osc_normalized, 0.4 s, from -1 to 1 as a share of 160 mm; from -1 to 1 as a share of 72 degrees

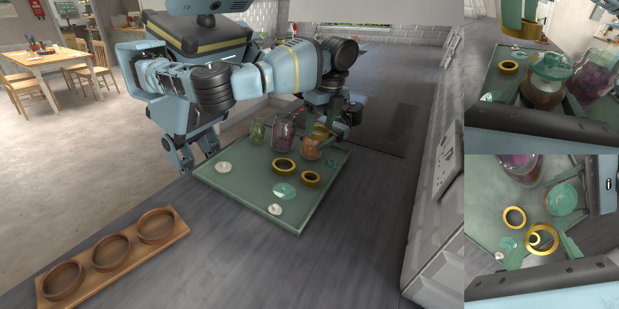R 569 -49 1063, -2 1 -100, 43 90 0, 64. L 536 17 971, -33 -91 -27, -94 34 1, 71. Base. Camera 742 -659 1381, -53 63 -57, 78 63 -2

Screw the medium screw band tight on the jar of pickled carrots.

[-0.081, 0.388, 0.042, 0.003, -0.002, 0.118, 0.02, 0.000, 0.000, 0.000, 0.000, 0.000, 0.000, -0.11, 0.000, 0.000, 0.000]
